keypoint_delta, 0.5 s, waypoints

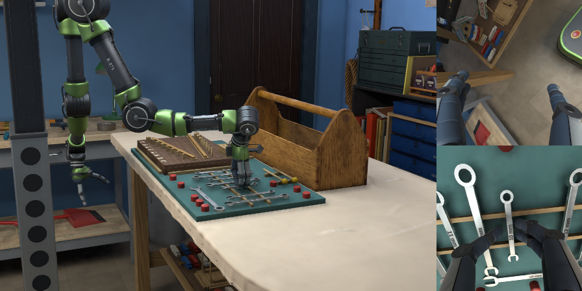R 72 540 1687, 2 100 -5, 36 -5 -93, 20, tips 0 -19 145, 12 18 147, -12 18 147. L -573 783 2321, 49 84 22, -52 49 -70, 126, tips 0 75 145, 12 -74 147, -12 -74 147. Base. Camera 1528, 0 23 97, 100 0 0

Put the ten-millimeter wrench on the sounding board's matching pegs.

R500501500504499490496500510t500505501i500492500m500493500 L500500500500500500500500500 B500500500
